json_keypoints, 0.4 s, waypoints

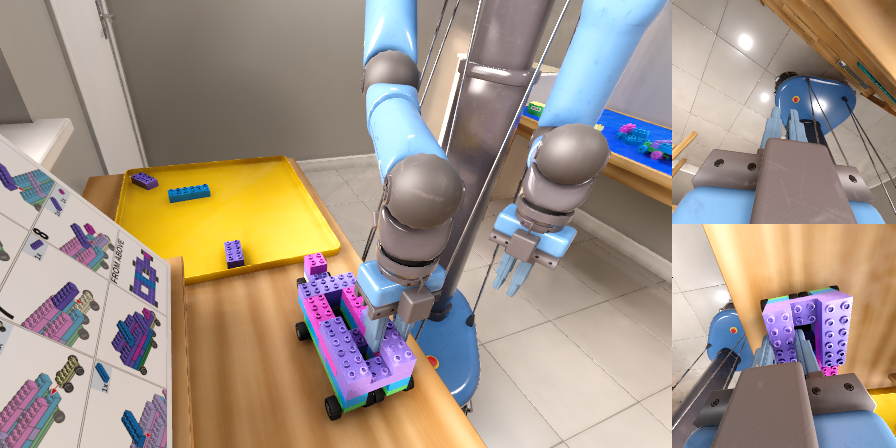R 509 179 86, 1 0 -100, 91 -41 1, 31. L 290 260 95, 0 0 -100, 0 -100 0, 12. Base. Camera 794 315 472, -63 -53 -57, -68 73 7
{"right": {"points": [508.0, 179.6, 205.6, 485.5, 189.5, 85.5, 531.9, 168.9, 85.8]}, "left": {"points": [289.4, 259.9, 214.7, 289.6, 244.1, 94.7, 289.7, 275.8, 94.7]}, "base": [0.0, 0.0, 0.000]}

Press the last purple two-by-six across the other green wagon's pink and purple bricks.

{"right": {"points": [504.9, 176.5, 184.1, 493.7, 179.0, 64.2, 512.6, 170.6, 64.1]}, "left": {"points": [292.0, 260.3, 213.9, 291.8, 244.2, 93.9, 291.9, 275.9, 93.8]}, "base": [0.0, 0.1, 0.000]}
